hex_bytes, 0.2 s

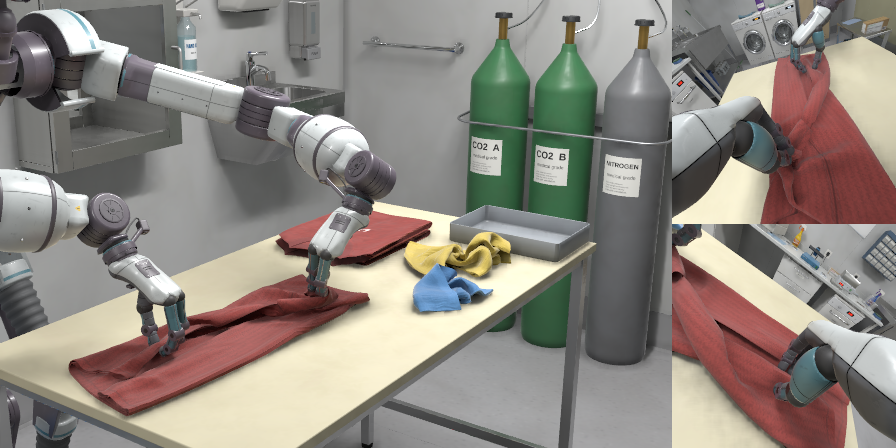R -324 731 1645, 1 100 0, 81 -1 -58, 22, tips 22 37 153, 30 79 154, 6 79 154. L -37 698 1855, -21 97 15, 37 -7 93, 0, tips 20 -49 154, 32 -60 154, 6 -63 154. Base. Camera 764, 0 29 96, 100 0 0

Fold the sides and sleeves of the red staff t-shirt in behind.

800800800800800800DF58018118008007DE8008007DE800800800800800800800FF3800800800800800800800800800800800800
